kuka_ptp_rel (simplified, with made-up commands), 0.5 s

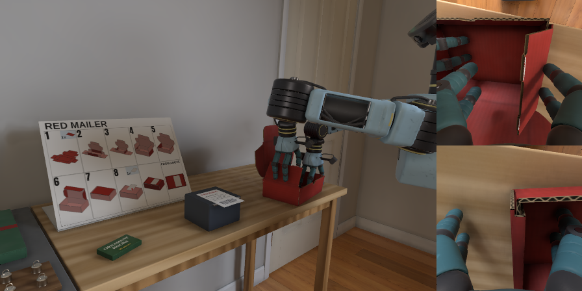R joints 88 40 -99 110 84 -82 -17, 424 -125 16, 0 -2 -100, 4 100 -2, 112, tips 19 -66 131, 19 67 131, -19 66 131, -19 -66 131. L joints 102 33 -101 103 102 -74 -22, 446 53 97, 0 -17 -99, 0 99 -17, 81, tips 19 50 131, 19 -48 131, -19 -48 131, -19 50 131. Torso joints 575. Base. Camera 11 989 361, 62 -77 -18, -78 -63 4

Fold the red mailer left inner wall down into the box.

R: PTP_REL {A1 -0.05, A2 -0.05, A3 -0.01, A4 -0.20, A5 0.03, A6 0.04, A7 -0.15}
R: SET_index({index_x 0.0, index_y -1.1, index_z 0.0})
R: SET_middle({middle_x 0.0, middle_y -1.0, middle_z -0.3})
L: PTP_REL {A1 -1.10, A2 -3.34, A3 -1.12, A4 -2.09, A5 -1.58, A6 -0.68, A7 1.37}
L: GRIP(66.6)
L: SET_thumb({thumb_x 0.0, thumb_y -2.1, thumb_z 0.6})
L: SET_ring({ring_x 0.0, ring_y -2.4, ring_z -0.2})
